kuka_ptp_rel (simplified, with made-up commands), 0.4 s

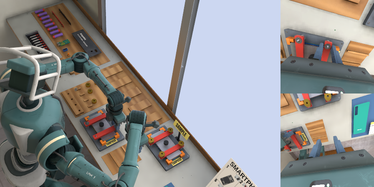R joints 123 73 -103 121 -72 101 -130, 353 -311 173, 0 -1 -100, -1 -100 1, 40. L joints 85 0 -87 89 85 -93 89, 383 -91 43, 0 0 -100, 0 -100 0, 27. Torso joints 360. Base. Camera -154 -991 1545, 39 51 -77, 84 -55 5

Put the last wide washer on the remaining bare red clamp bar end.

R: PTP_REL {A1 0.02, A2 -0.07, A3 0.01, A4 0.02, A5 0.03, A6 0.00, A7 0.09}
L: PTP_REL {A1 1.07, A2 7.70, A3 2.55, A4 9.06, A5 2.05, A6 -2.56, A7 1.28}
L: GRIP(29.9)
